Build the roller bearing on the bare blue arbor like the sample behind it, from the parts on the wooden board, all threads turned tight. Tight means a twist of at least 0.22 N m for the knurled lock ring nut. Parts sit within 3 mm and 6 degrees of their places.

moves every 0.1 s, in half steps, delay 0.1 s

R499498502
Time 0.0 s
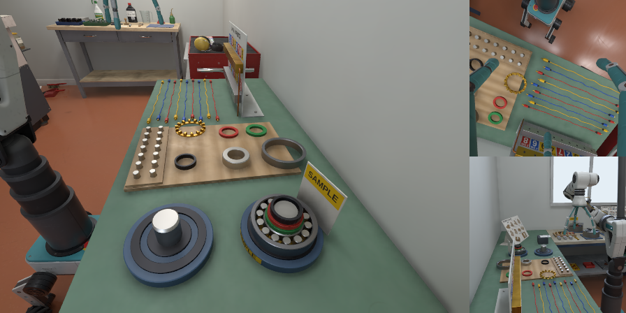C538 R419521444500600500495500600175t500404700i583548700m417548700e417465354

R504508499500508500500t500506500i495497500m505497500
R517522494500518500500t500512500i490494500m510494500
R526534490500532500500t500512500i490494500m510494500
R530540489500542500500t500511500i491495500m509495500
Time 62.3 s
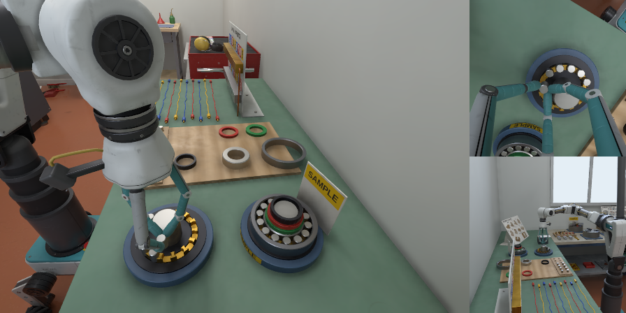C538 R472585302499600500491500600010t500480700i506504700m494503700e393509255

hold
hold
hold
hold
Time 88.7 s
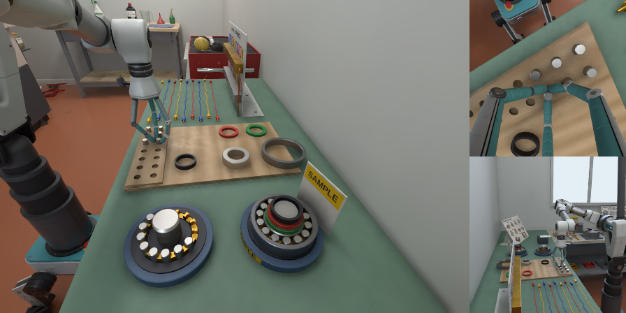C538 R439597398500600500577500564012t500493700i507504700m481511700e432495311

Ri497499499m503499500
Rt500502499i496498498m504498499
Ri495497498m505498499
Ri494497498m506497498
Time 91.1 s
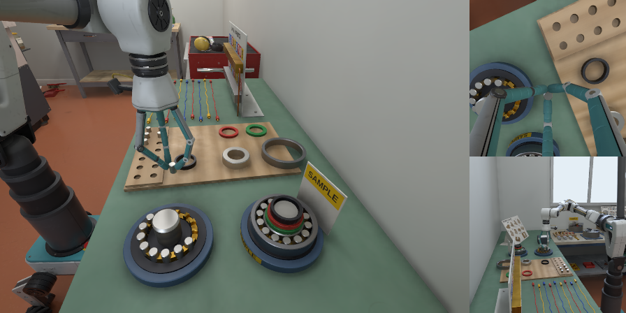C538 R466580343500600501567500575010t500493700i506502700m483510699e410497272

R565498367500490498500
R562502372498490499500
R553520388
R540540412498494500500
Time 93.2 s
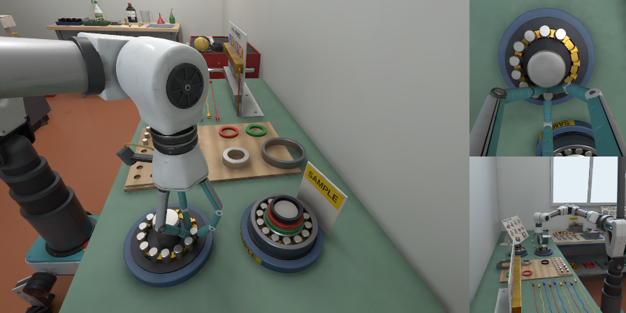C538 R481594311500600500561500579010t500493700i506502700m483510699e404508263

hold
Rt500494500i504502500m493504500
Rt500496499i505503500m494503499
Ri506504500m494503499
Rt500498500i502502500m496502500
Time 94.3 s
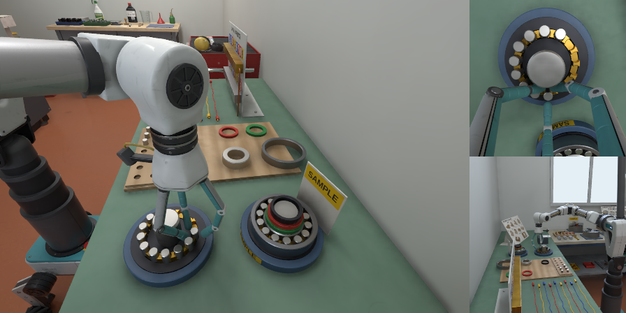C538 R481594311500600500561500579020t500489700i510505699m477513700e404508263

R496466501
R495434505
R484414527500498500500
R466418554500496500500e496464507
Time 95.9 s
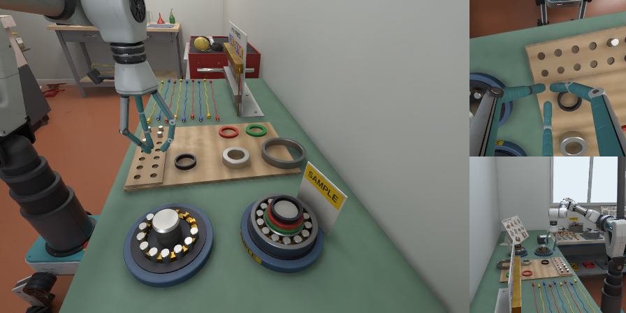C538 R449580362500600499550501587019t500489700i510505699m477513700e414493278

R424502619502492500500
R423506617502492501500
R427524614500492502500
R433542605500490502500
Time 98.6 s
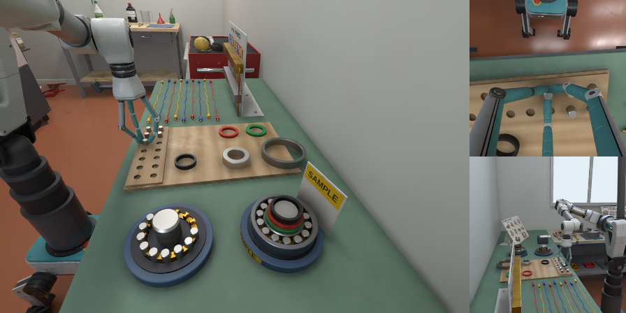C538 R429597395500600500542500591010t500494699i506503700m482510699e431495308

R509432486500498500500
R521422466500496500500
R542432434500494500500e461482423
R558454408500492500500e455496406
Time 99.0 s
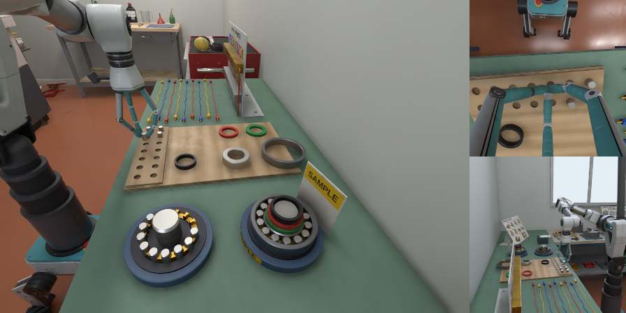C538 R430589393500600500541500591010t500494699i506503700m482510699e428491305

R570478390498492500500e455514398
R575490383498490500500e452524396
R576496381498490500500e452528405
R575498383500490500500
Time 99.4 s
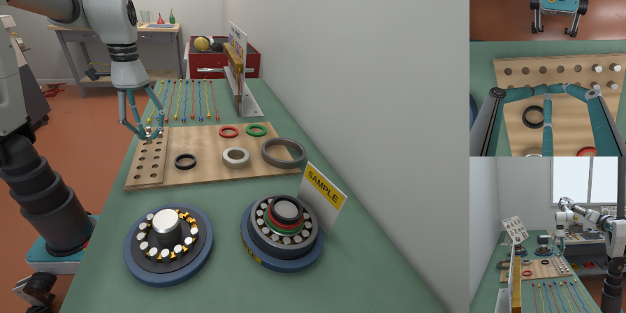C538 R441583377500600500537500593010t500494699i506503700m482510699e421492289

R576498381498490499500
R577498383498490499500
R576498381498490499500
R577498383498490499500e461524448
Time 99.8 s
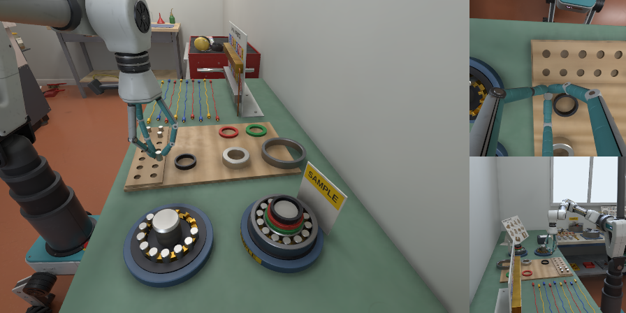C538 R454583357500600501531500595010t500494699i506503700m482510699e413497276

R577498383500492498500
R577496383500490498500
R577496383500490498500
R575500383498490500500e480518476
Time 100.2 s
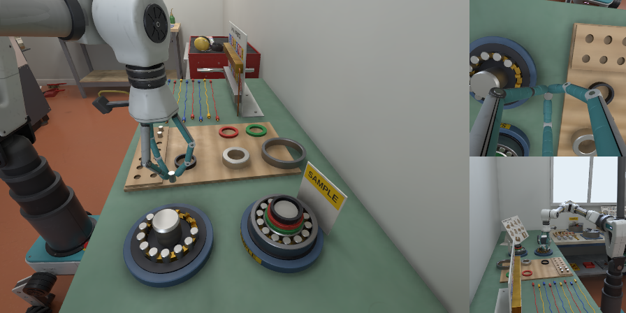C538 R467583338500600501526499597010t500494699i506503700m482510699e407501268

R567510395498492499500
R555520413
R536530444498496499500
R518534471
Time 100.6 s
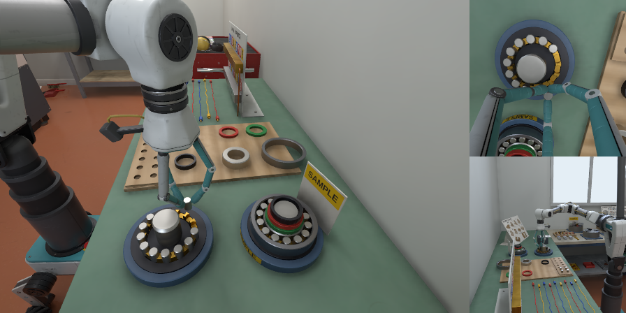C538 R478585320500600501521500598010t500494699i506503700m482510699e405504264

R504526491
hold
hold
hold
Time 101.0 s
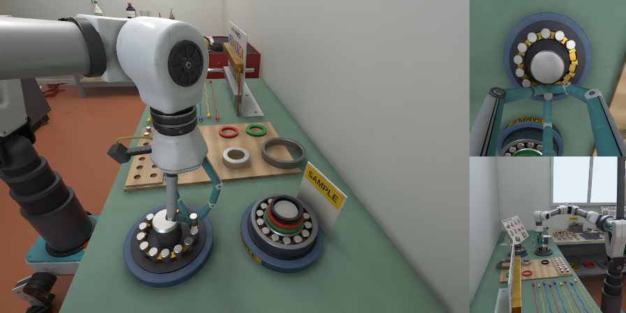C538 R481590316500600500520500598010t500494699i506503700m482510699e405506264

hold
R499498504
R498500507
R498506507
R497512505
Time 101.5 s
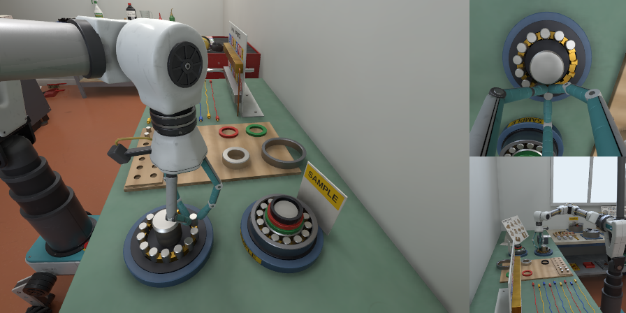C538 R481590316500600500520500598010t500494699i506503700m482510699e405507264

R499516502
R498518500
hold
R497506503
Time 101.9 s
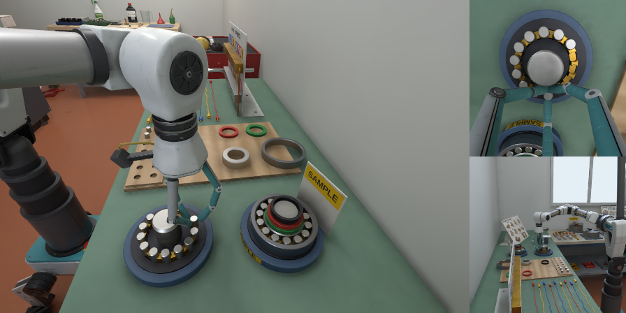C538 R481593316500600500520500598010t500494699i506503700m482510699e406508264

hold
hold
R499498502
hold
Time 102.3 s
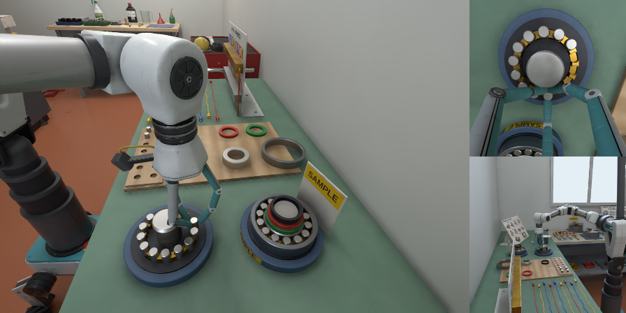C538 R481594316500600500520500598010t500493699i505503700m482510699e406508264

Rt500492502i504502500m493504500
Rt500490502i505503500
Rt500490502i506504500
Rt500499500i503502500
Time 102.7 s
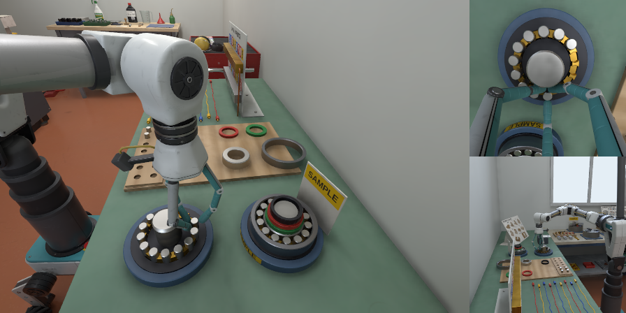C538 R481594316500600500520500598019t500487700i508504700m478512699e406508264

Rt500504499i499500500m501500500
Rt500505499
Ri499499500
hold
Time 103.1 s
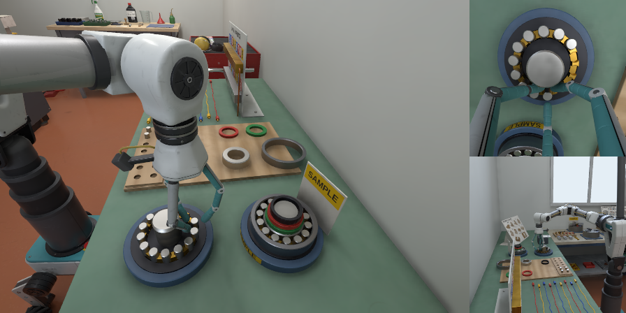C538 R481594316500600500520500598021t500488700i510506700m476514699e406508264

Rt500501500
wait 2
R498466500
R494436508e492476500
R480426538e498468507
R463438575500496500500e508468517
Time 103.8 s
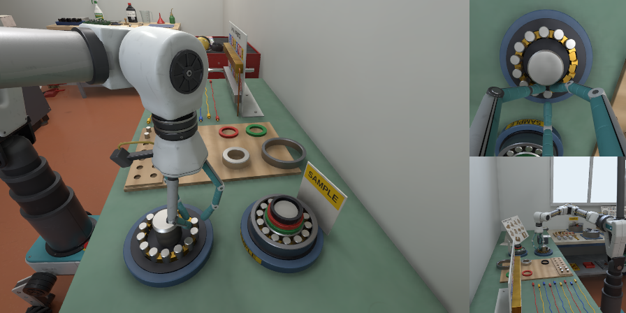C538 R481590316500600500521500598020t500489700i509505700m476514699e405507264

R446464610500494500500e518474524
R440482628500490500500e526476533
R434492635500490500500
R432496636500490500500
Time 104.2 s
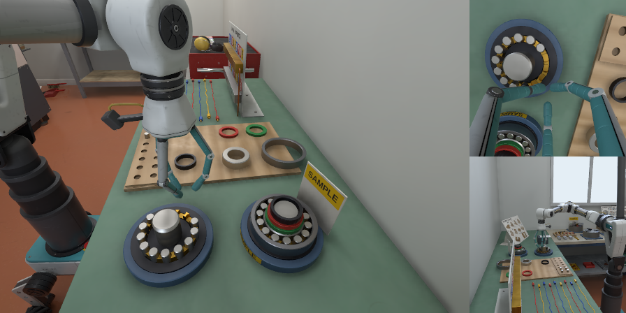C538 R474583330500600500518500598020t500489700i509505700m476514699e407501267

R432498636500490500500
R432498636500490502500e545484559
R432498636500490502500e545476567
R433498638502490501500e547478575
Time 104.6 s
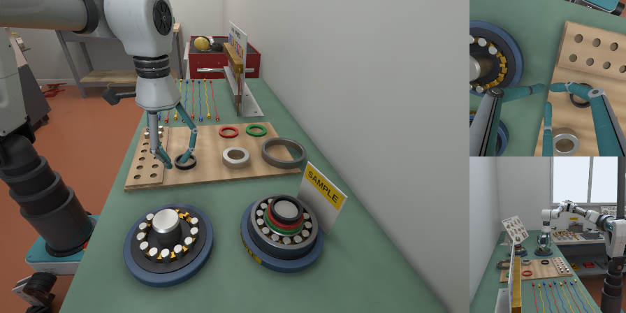C538 R463582352501600499512501599020t500489700i509505700m476514699e414498276

R433498638502490500500e546478581
R433498638502490500500e546480588
R432498636500490500500
R432500636500490502500
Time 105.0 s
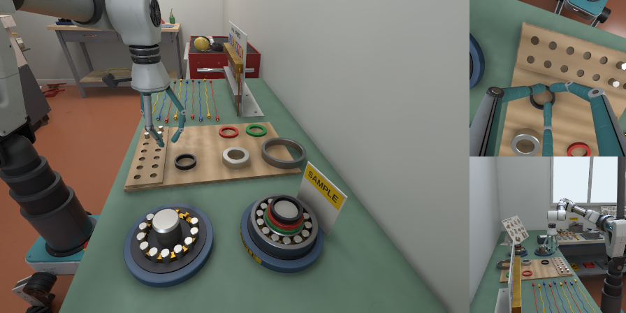C538 R453582375500600500507500600020t500489700i509505700m476514699e422494290

R434508633500490502500
R436524629502492501500e538500606
R447550603502492500500
R463570575502494500500
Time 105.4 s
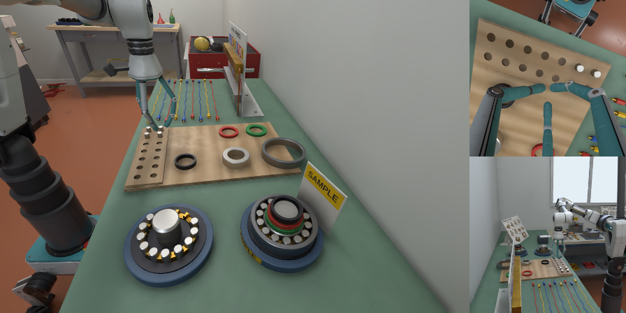C538 R442584396500600499501501600020t500489700i509505700m476514699e430492308

R477572541
R490560519
R495536505
hold
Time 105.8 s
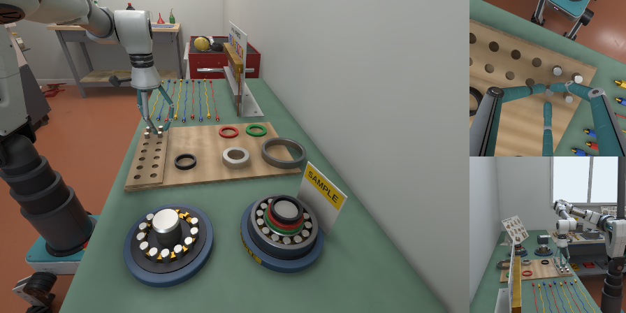C538 R438595406500600500498500600020t500489700i509505700m476514699e434496318

hold
hold
hold
Rt500504500i496498500m506496500
hold
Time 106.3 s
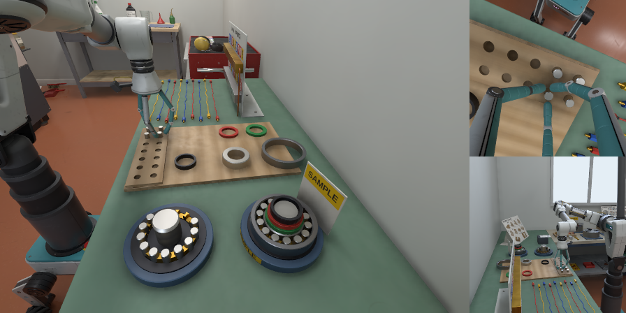C538 R437597406500600500498500600020t500489700i509505700m476514699e434498318

hold
hold
Ri498499499m504499500
Ri497499498m505498500
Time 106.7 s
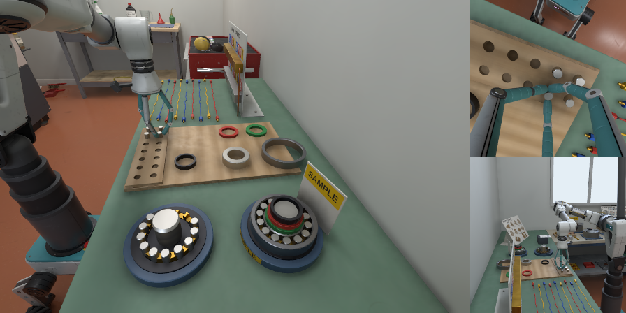C538 R437597406500600500498500600012t500493700i507504700m481511700e434498318

Ri495498498m506498500
Rt500501500i495499498m507497499
Rt500502500i494499498m507497498
Rt500503499i493499498m506498497
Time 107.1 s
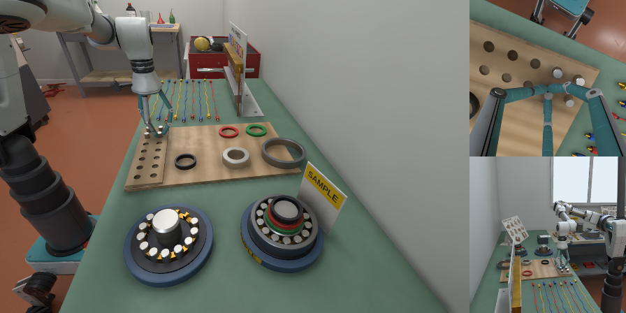C538 R437597406500600500498500600010t500493700i506503699m482510701e434498318

hold
hold
hold
R499478502
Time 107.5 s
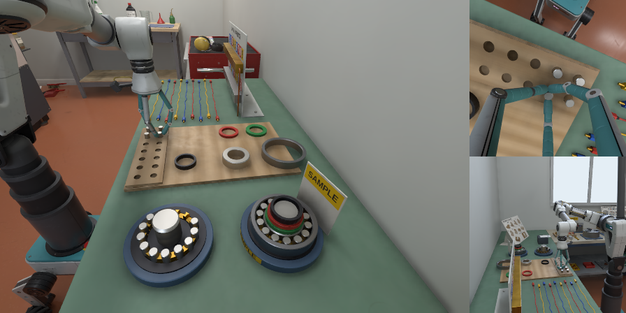C538 R437597406500600500498500600010t500494700i506503699m482511699e434498318

R500458498
R508432484500498500500
R517422461500496500500e474460453
R532432428500494500500e470474425
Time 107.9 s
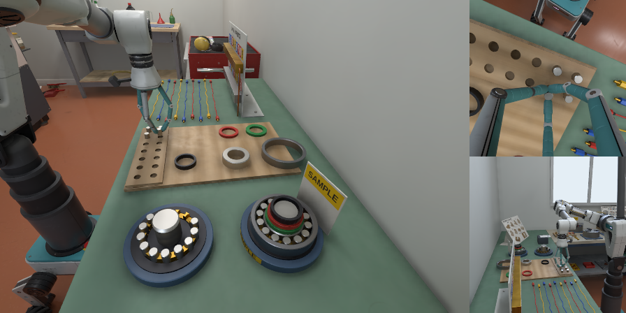C538 R438592405500600500498500600010t500494700i506503699m482511699e433496317

R546454400500492500500e464488402
R553478380498490500500
R560490372498490500500
R560496372498490500500
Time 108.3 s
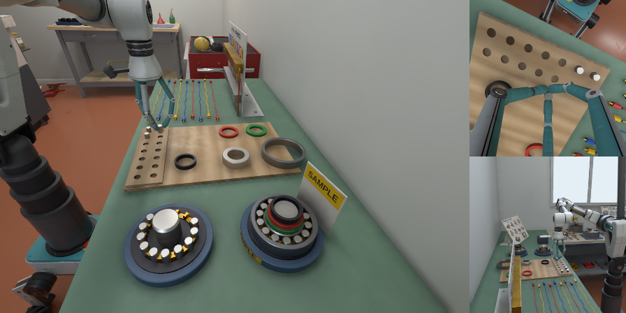C538 R445584391500600501494499600010t500494700i506503699m482511699e428492302

R558498373500490498500e455528400
R558498373500490498500e451522407
R559498370500490498500
R560498372498490500500
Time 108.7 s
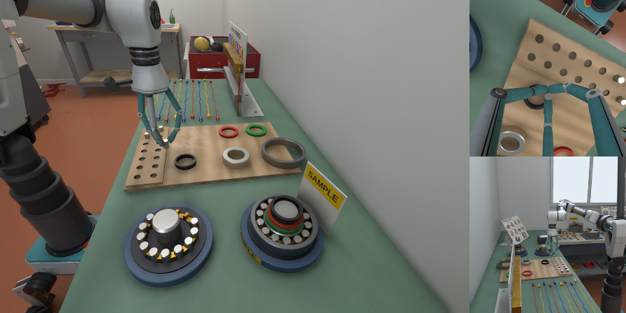C538 R454583370500600501488499599010t500494700i506503699m482511699e421496285

R560498372498490500500
R560498372498490500500e453526435
R560498372498490499500e455522443
R559496370498490499500e457520449
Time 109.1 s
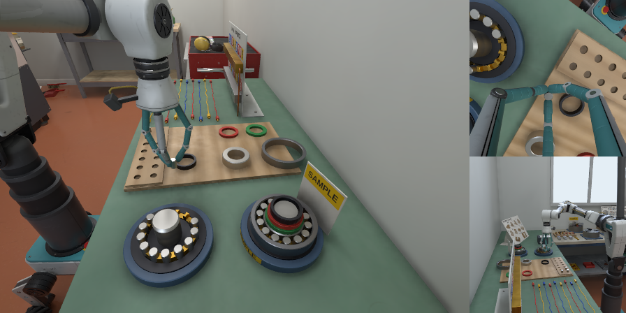C538 R465583349499600501483499598010t500494700i506503699m482511699e413501273

R558500375498490499500e465522459
R553508386e471524466
R542520403500494498500e482524476
R528530438
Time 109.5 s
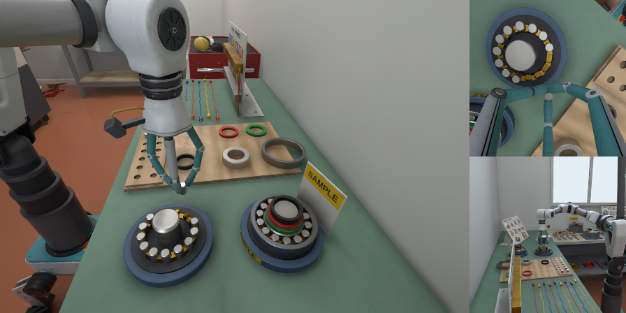C538 R474584328499600500477499597010t500494700i506503699m482511699e407504266

R513534470
R502526491
R498514500
hold
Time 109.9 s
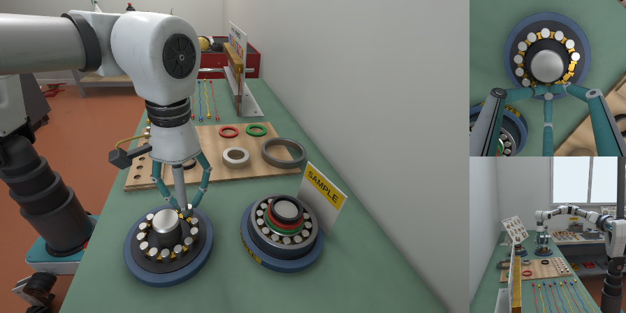C538 R478589320500600501476499597010t500494700i506503699m482511699e405507264

hold
hold
R497504503
R497510503
R497518503
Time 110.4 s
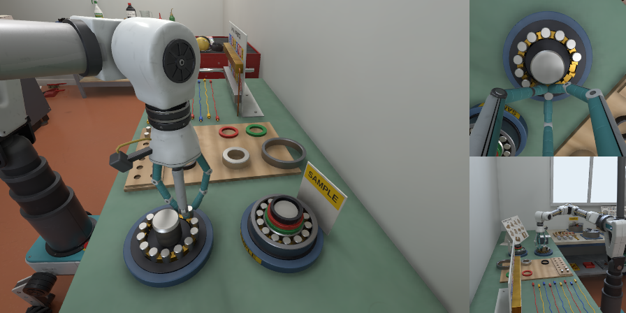C538 R478590320500600500476500597010t500494700i506503699m482511699e405507264

R499518502
R499514502
hold
hold
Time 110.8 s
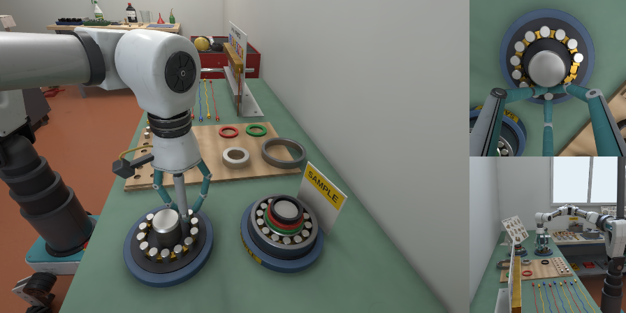C538 R478593320500600500476500597010t500494700i506503699m482511699e406509264

hold
Rt500494500i503502500m495503500
Rt500495499i505503500m493504500
Rt500495499i506504500m493504500
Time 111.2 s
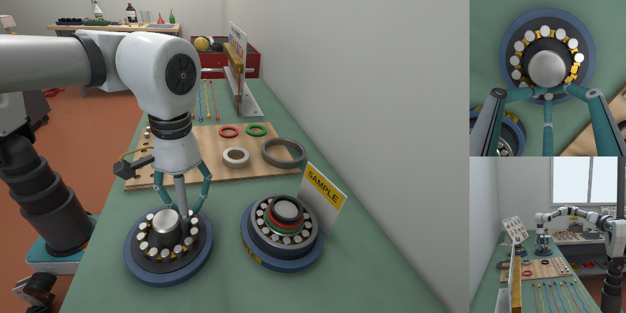C538 R478594320500600500476500597011t500493699i506503699m482511699e406509264

Rt500499500i503501500m496502500
Ri499500500m500499500
Rt500501501i498499500
Rm502499500
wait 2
